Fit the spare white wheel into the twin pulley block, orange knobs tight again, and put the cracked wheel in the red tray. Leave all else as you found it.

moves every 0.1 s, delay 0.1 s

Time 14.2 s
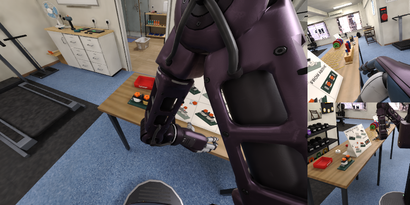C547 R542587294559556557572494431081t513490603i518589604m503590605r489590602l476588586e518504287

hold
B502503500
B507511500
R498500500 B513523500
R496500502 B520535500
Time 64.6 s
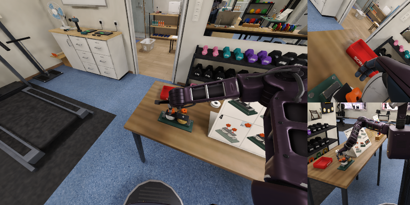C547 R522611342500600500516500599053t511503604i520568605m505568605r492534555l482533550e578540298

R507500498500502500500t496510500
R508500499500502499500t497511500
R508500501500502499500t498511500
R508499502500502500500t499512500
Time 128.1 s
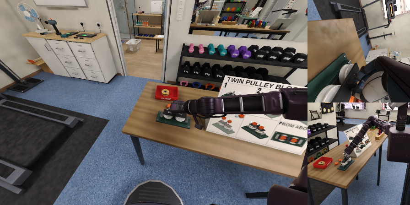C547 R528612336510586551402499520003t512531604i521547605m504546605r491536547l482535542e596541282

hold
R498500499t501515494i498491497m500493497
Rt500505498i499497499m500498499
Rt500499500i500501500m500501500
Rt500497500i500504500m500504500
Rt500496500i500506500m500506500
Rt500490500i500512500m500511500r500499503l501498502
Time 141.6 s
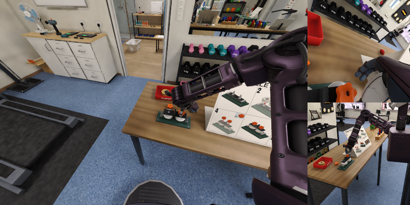C547 R542610336500600500583500555055t512501604i520568605m505568605r491534555l482533550e565522298

R493500506500498500500t507508500
R495500507t505510500
R496500508500498500500t504511500
R498499508t502512500
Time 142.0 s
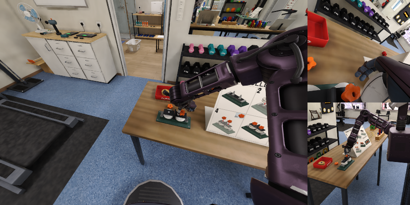C547 R540611338500600500582500558053t516503604i520568605m505568605r491534555l482533550e564523298

R499499508500498500500t501512500
R501500507501498500500t499513500
R502500507501498500500t497512500
R503500506500498500500t496511499
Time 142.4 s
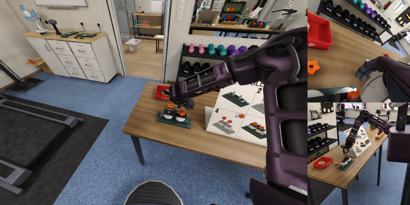C547 R539611341500600500580500560048t519508605i520568605m505568605r491534555l482533550e564524299

R505500506t494510499
R506499504500498500500t493508499
R506499503t493506499
R507499501500498500500t492503499
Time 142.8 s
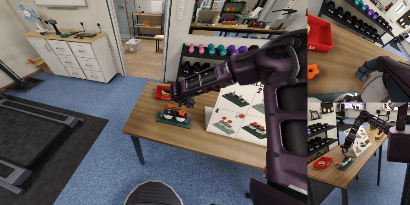C547 R541610343500600500579500562041t518515604i520568605m505568605r491534555l482533550e566524298

R507500500500497499500t492500500
R507500499t491498500
R506500497500497500500t491495500
R506500496t492493500
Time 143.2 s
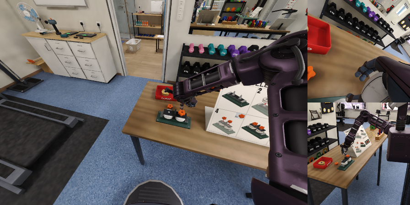C547 R543610344500600500577500564037t514518604i520568605m505568605r491534555l482533550e567524297

R505500495500498500500t493491500
R504500494500498500500t494490500
R502501493500497500500t495489500
R501501492500497500500t497488500e509502497
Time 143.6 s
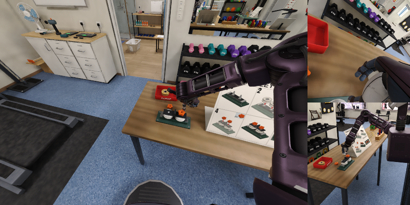C547 R545610343500600500575500566039t510517604i520568605m505568605r491534555l482533550e570523296

R500500491t499487500
R499500491500498500500t500487500
R497500492500498499500t502486500
R495501492500497499500t503487500
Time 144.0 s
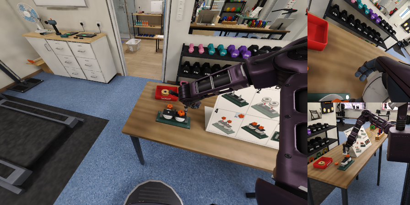C547 R546611341500600500573500568043t507512604i520568605m505568605r491534555l482533550e572524295

R494501493t506489500
R493500493500498500500t507491500
R493500494500498500500t508494500
R492499496500498500500t509496500
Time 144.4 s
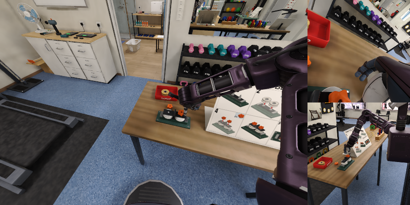C547 R545611338500600500571500570051t507504604i520568605m505568605r491534555l482533550e572524295

R491499497500498500500t509499500
R490499498500498500500t509500500
R490500500500498500500t509502501
R491500501t508504501
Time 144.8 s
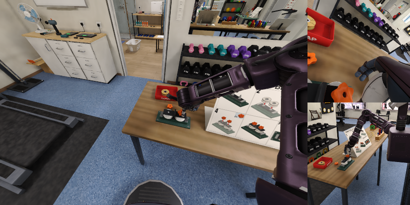C547 R542611337500600500569500573053t511502604i520568605m505568605r491534555l482533550e571523296

R491499502501499500500t508506501
R492499504501498500500t507508500
R493500505t506509500
R494500506500498501500t505510500
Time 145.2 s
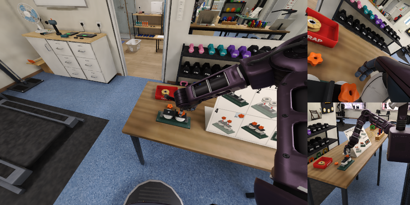C547 R540611338500600500567500575054t514502604i520568605m505568605r491534555l482533550e569524297

R494500507t504512500
R496500508500498500500t503513500
R497500508t501514500
R499499508500498500500t499513500
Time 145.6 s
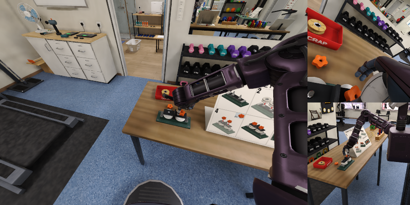C547 R538611340500600500565500576051t518505604i520568605m505568605r491534555l482533550e569524297

R500500508500498500500t497513499e505505500
R502500507500498500500t496511499e507508500
R504500506500498500500t495509499e507508500
R505500505t493507499e507505499
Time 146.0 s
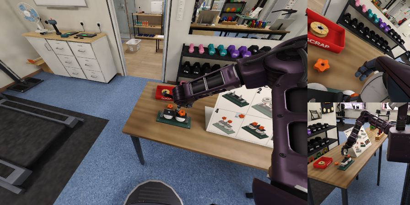C547 R538611343500600500563501578043t519513604i520568605m505568605r491534555l482533550e570526297

R505500504501498500500t492505500
R505499503501498499500t492501500
R505499502500497499500t492499500
R504500500t492497500
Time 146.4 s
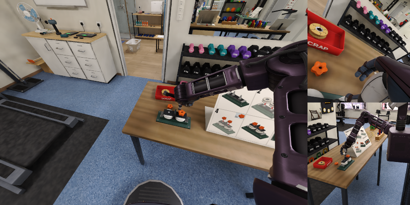C547 R540611345500600500561500579038t516518604i520568605m505568605r491534555l482533550e572527297

Rt492495500
R501500498500500500500t493493500
Rt493491500
Rt494490500
